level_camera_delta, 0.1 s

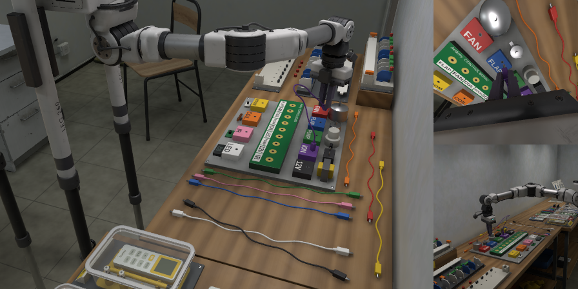R 329 576 1100, -5 100 -7, 74 -1 -67, 11. Base. Camera 677, 0 55 83, 100 0 0

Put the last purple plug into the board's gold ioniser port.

R457500487479500519489
